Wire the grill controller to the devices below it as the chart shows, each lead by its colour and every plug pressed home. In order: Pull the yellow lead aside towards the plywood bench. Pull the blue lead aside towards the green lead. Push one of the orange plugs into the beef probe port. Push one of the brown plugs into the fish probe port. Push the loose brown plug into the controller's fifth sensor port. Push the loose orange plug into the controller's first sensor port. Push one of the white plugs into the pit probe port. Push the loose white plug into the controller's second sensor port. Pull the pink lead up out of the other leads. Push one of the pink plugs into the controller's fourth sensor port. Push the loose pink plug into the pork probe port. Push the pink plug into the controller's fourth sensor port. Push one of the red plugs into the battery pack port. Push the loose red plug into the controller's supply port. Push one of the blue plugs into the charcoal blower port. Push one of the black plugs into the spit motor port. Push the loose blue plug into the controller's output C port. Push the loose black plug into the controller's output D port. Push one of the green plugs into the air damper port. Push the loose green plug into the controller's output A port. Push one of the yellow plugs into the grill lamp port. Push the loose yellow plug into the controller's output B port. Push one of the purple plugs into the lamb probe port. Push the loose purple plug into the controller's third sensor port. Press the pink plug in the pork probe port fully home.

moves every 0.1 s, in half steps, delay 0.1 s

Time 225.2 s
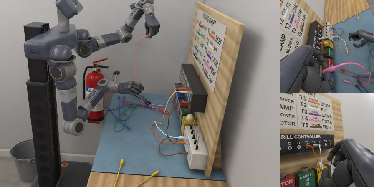C524 R513648586593536500526432432011t518528607i518566608m506544574r490541566l478539560e423685545 L518584642499600503464497593000t518463605i519443607m507455563r490457556l478458551e478592696

L498488498
hold
hold
hold
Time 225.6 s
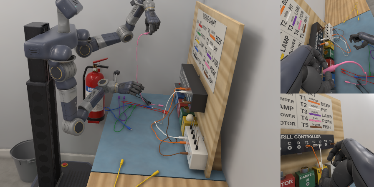C524 R513648586593536500526432432011t518528607i518566608m506544574r490541566l478539560e423685545 L518581642499600503464497593000t519464605i519443607m507455563r490457556l478458551e479591692

hold
hold
L502510480e500502500
L508524463e502506498
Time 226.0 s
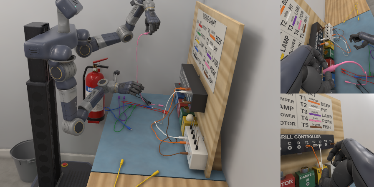C524 R513648586593536500526432432011t518528607i518566608m506544574r490541566l478539560e423685545 L518581641499600503464497593000t519464605i519443607m507455563r490457556l478458551e479591692

L513538447e509516491
L516548435e516528481
L518560431e520538476
L518568431e520542476
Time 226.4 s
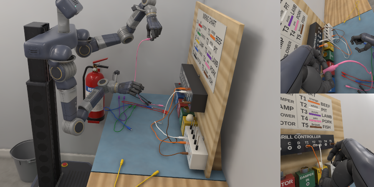C524 R513648586593536500526432432011t518528607i518566608m506544574r490541566l478539560e423685545 L521589631499600504464496593000t519464605i519443607m507455563r490457556l478458551e481594690

L518572433
L516574435t500487493
L516578439
L518580441
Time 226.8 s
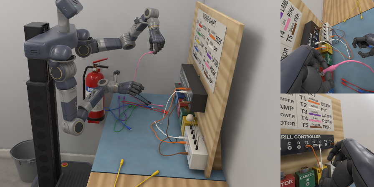C524 R513648586593536500526432432011t518528607i518566608m506544574r490541566l478539560e423685545 L526605616499600504464496593000t519464605i519443607m507455563r490457556l478458551e485603685

L515582445e508546481
L513584447
L513586451
L511588451
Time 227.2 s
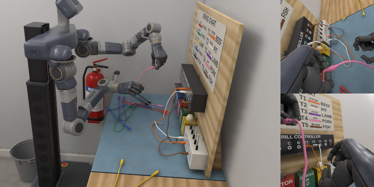C524 R513648586593536500526432432011t518528607i518566608m506544574r490541566l478539560e423685545 L530623604499600504464496593000t519464605i519443607m507455563r490457556l478458551e487614679

L510588453
L508588457
L504580462
L501570470
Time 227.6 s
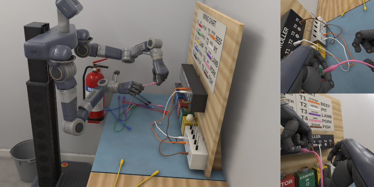C524 R513648586593536500526432432011t518528607i518566608m506544574r490541566l478539560e423685545 L532643593499600504464496593000t519464605i519443607m507455563r490457556l478458551e487625674

L500556478
L499540484
L499520492
hold
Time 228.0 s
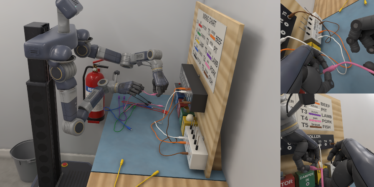C524 R513648586593536500526432432011t518528607i518566608m506544574r490541566l478539560e423685545 L533656588499600504464496593000t519464605i519443607m507455563r490457556l478458551e486632671

hold
hold
L496498500
hold
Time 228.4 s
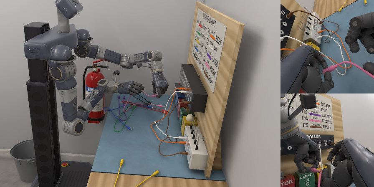C524 R513648586593536500526432432011t518528607i518566608m506544574r490541566l478539560e423685545 L533657588499600503464497593000t519464605i519443607m507455563r490457556l478458551e486632671

hold
hold
hold
hold
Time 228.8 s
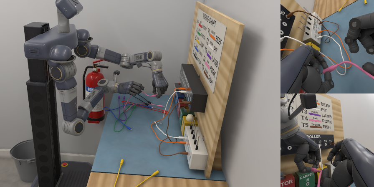C524 R513648586593536500526432432011t518528607i518566608m506544574r490541566l478539560e423685545 L533657588499600503464496593000t519464605i519443607m507455563r490457556l478458551e486632671

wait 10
Lt500487494i503515489
hold
hold
hold
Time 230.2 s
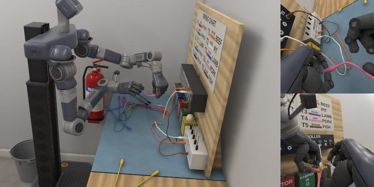C524 R513648586593536500526432432011t518528607i518566608m506544574r490541566l478539560e423685545 L533657588499600503464497593000t518464605i520443607m507455563r490457556l478458551e486632671

hold
hold
R495496491
R490492483
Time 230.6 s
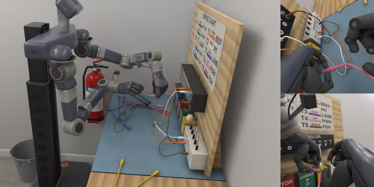C524 R513648586593536500526432432011t518528607i518566608m506544574r490541566l478539560e423685545 L533657588499600503464496593000t518464605i520443607m507455563r490457556l478458551e486632671

R486490479 L498498500
R486490477
R488490479
R489492485
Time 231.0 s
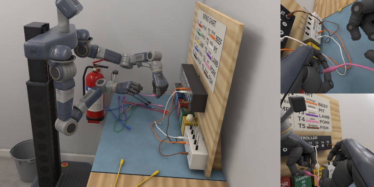C524 R511646581593537500526432432011t518528607i518566608m506544574r490541566l478539560e413687548 L533657588499600503464496593000t517464605i520443607m507455563r490457556l478458551e486632671

hold
hold
hold
R503500508502502498500e553498465
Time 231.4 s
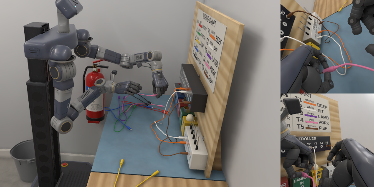C524 R510645580593536500527432432011t518528607i518566608m506544574r490541566l478539560e406687552 L533657588499600503464497593000t517464605i520443607m507455563r490457556l478458551e486632671

R508500517502502496500e606490436
R518502522502504496500e619482449
R524506524505508494500
R528512527509512491500 Lt502487494
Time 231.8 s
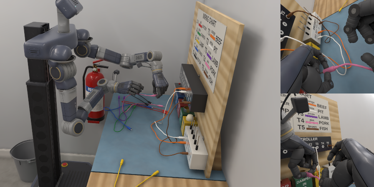C524 R513646584594533498522432430011t518528607i518566608m506544574r490541566l478539560e423685543 L533657587499600503464496593000t517464606i520443607m507455563r490457556l478458551e486632671

R530520519511514489500
R533526509507510491500
R534528499505504494500
R531526493502502498500
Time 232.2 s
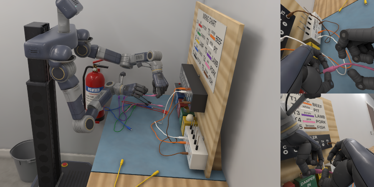C524 R522651587596526492511436424011t518528607i518566608m506544574r490541566l478539560e437681545 L533657588499600503464497593000t518464606i520443607m507455563r490457556l478458551e486632671

R527520494
R518514496
R513510495e507496493
R506506497
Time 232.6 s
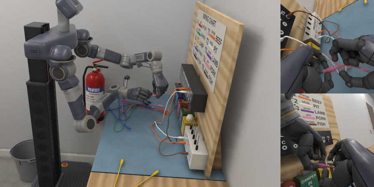C524 R527655585596526492511436424011t518528607i518566608m506544574r490541566l478539560e438681544 L533657588499600503464497593000t518464606i520443607m507455563r490457556l478458551e486632671

hold
hold
Rt499504500i500496500
R498498500t500505500i501495500
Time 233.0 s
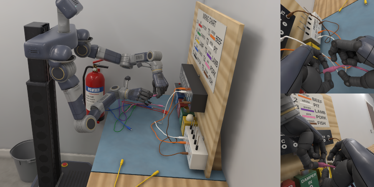C524 R527655585596526492511436424011t518529607i518565608m506544574r490541566l478539560e439681544 L533657588499600503464497593000t518464606i520443607m507455563r490457556l478458551e486632671

Ri501495500
Ri500495500
Rt500501500i500495500
Rt500502500i501495500
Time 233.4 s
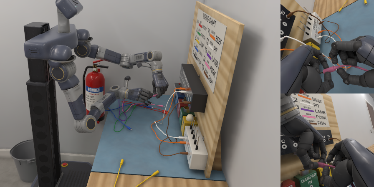C524 R527655585596527492511436424002t518534607i518558608m506544574r490541566l478539560e439681544 L533657588499600503464497593000t518464606i520443607m507455563r490457556l478458551e486632671

Rt500503500i501495500
Rt500503500i501495500 Lt503487494
Rt500498499i500495499
Rt500502498i500497498
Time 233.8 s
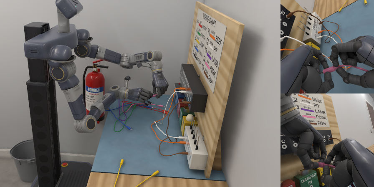C524 R527655585596527492511436424000t518535607i519553608m506544574r490541566l478539560e439681544 L533657588499600503464497593000t518464606i520444607m507455563r490457556l478458551e486632671

Rt501510494i502491494m500500498r500500498l501500498
Rt502517491i503486490m500500497r500500497
Rt503519489i504484488m500500497r500500497l501500497 Lt502489495i502512492
Ri504483488m500500497r500500497 Lt500496499i500504498
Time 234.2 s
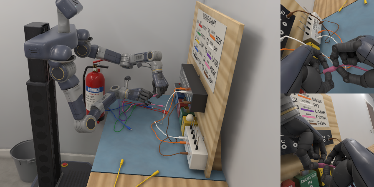C524 R527655585596526492511436424000t518536606i519553608m507544572r490541563l479539557e439681544 L533657588499600503464496593000t519464606i519444607m507455563r490457556l478458551e486632671

Rm500500497r500500497l501500497 Lt500501500i501499500
Rm500500497r500500497 Lt500502500i500498500
Ri504482487m500500497r500500497l500500498 Lt500503500i500497499
Rt502519488m500500497r500501497l500500498 Lt500504501i500496500
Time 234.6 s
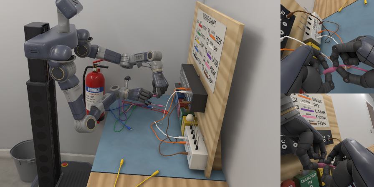C524 R527655585596526492511436424000t518536606i519553609m507545569r490540560l479539555e439681544 L533657588499600503464497593003t518467607i519442607m507455563r490457556l478458551e486632671

Lt500505501i500495500m500501505r500500503l500502504
Ri504482486m500500497r500501498l500501498 Lt499503500i499496501m500502507r500501504l500501503
Lt500500499m500502507r500502507l501502506
Lt500499499m500500506r500501504l501500503
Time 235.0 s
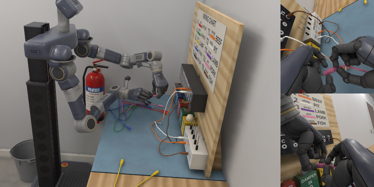C524 R527655585596527492511436424000t517536607i519552609m507545566r490541557l479540552e439681544 L533657588499600503464497593010t518471607i518436608m507457569r490459560l478460555e486632671

Rt503520488m500500497r499501499l500501499 L498496502m500500504r500499503l500500503
L498480504m500499503r500500502l500500502
R498498498 L499462510r500500502
R499494488 L500448526
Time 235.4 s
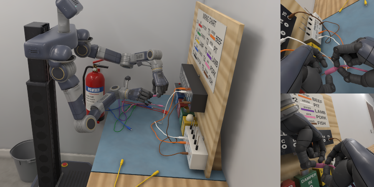C524 R527655585596527492511436424000t517536607i519552609m507545563r490542556l478541551e439681544 L533653589499600503464497593009t518471607i518436608m507456574r490459564l478460558e486630671

R500488476500502500500 L498444544r500500501l501500501
R502482462500504500500 L498450566r500501501e496478542
R505476450498504500500 L501460580e491484551
R508470434498506500500 L500472584r500501501l500501501e487494551
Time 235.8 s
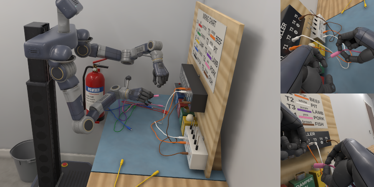C524 R528652578596527490510436424000t517536607i519552609m507545563r490542556l478541551e436681542 L533643600500600503464497593010t518471606i518436608m507456574r490459565l479460559e486627677

R511464423498508498500 L499482578e486500545
R516462417498508498500 L500488562
R520462415498510500500e500492476 L500492546
R526462418498512500500e519486474 L498496524
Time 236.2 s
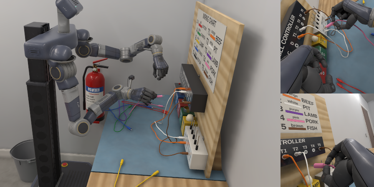C524 R532645561595526484505434425000t517536607i519553609m507545563r490542556l478541551e432682538 L534639615499600503464497593010t518471606i518436608m507456574r490460566l478461560e483626687

R535464423498514498500e532480475
R548470432498518498500e554472479 L498500500
R560474443496520498500e570464484
R563482466496518500500e573462495
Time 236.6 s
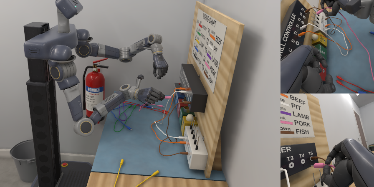C524 R543637543592525470494433426000t517536607i519553609m507545563r490542556l478541551e443676532 L534639617499600503464497593010t518471606i518436608m507456574r490460566l478461560e482626689

R560490483498514500500e566464504
R547494494500508500500e548472506
R530498499
R514498499
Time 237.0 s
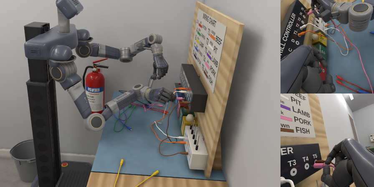C524 R553636541590525464489432427000t517536607i519553609m507545563r490542556l478541551e452671533 L534639617499600503464496593010t518471606i518436608m507456574r490460566l478461560e482626689

hold
hold
hold
hold
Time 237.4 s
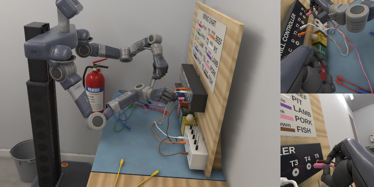C524 R555636541590525464489432427000t517536607i519553609m507545563r490542556l478541551e454670533 L534639617499600503464496593010t518471606i518436608m507456574r490460566l478461560e482626689

hold
R498498502
hold
hold
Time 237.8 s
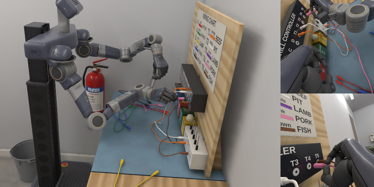C524 R555636541590525464490432427000t517536607i519553609m507545563r490542556l478541551e454670533 L534639617499600503464496593010t518471606i518436608m507456574r490460566l478461560e482626689

hold
R500500500
R502500496
R507500495
R509500495
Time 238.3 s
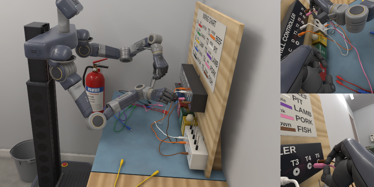C524 R555636540590525464489432427000t517536607i519553609m507545563r490542556l478541551e454669533 L534639617499600503464496593010t518471606i518436608m507456574r490460566l478461560e482626689

R508500497
R506498499
R504496500
R502494500
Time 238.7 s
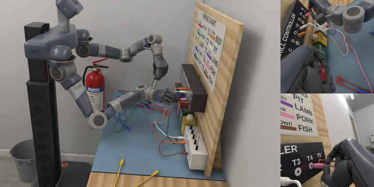C524 R557636540590525464490432427000t517536607i519553609m507545563r490542556l478541551e455669533 L534639617499600503464496593010t518471606i518436608m507456574r490460566l478461560e482626689

hold
R504496500
R506498501
R508498501
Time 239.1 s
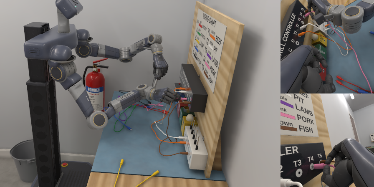C524 R558636540590525464490432427000t517536607i519553609m507545563r490542556l478541551e456668533 L534639617499600503464497593010t518471606i518436608m507456574r490460566l478461560e482626689

R508498501
R506498499
hold
hold
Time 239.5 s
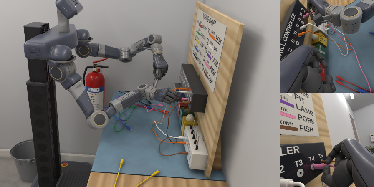C524 R559636540590525464490432427000t517536607i519553609m507545563r490542556l478541551e456668534 L534639617499600503464497593010t518471606i518436608m507456574r490460566l478461560e482626689

hold
hold
R504500500
R510500501
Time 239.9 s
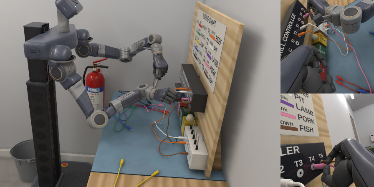C524 R559636540590525464490432427000t517536607i519553609m507545563r490542556l478541551e456668534 L534639617499600503464497593010t518471606i518436608m507456574r490460566l478461560e482626689

R514500501
R518500502
R522502500
R524502498
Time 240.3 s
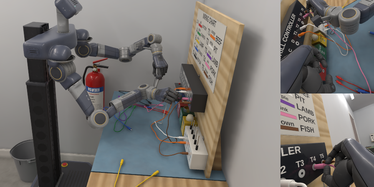C524 R560635540590524464489432427000t517537606i519553609m507545563r490542556l478541551e457667534 L533639617499600503464497593010t518471606i518436608m507456574r490460566l478461560e482626689

R522502500
R522502498
R522502498
hold
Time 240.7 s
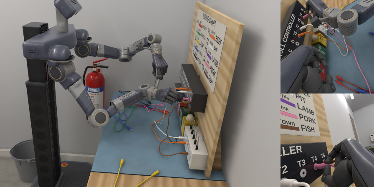C524 R561636540590524464489433427000t516537605i519553608m507545562r490542556l478541551e458666535 L533639617499600503464497593010t518471606i518436608m507456574r490460566l478461560e482626688

hold
R510500499t504517491i504483488m500500501r500501500e505492494
R500500498t502508496i501494494m500500502r500499502l501499503
R498500498t501497501i499507498m500499506r500498507l501498507
Rt501493501i499511499m500499510r500498508
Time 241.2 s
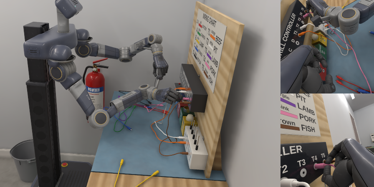C524 R561636541590525464490432427000t516537605i519554608m507545563r490542558l479540553e458666534 L534639617499600503464496593010t518471606i518436608m507456574r490460566l478461560e482626689

Rt501491502i498511501m499499511
R496496498i499506501m499500510l500500502
R490492503t500498500m499501509r500500502
R483486510498502500500m500501507l500500501
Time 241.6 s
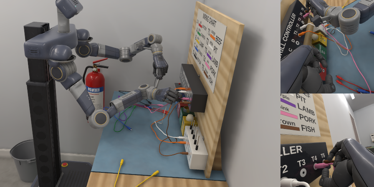C524 R560635541590524464489432427010t518529607i517565608m506543572r490540565l479539559e458667534 L534639617499600503464497593010t518471606i518436608m507456574r490460566l478461560e482626689

R476482522488504501500i500499500m500502506
R467480535480506504500m500501500
R451476556473502508500m500500497e498504504
R437476570469498509500m500500498e494506501
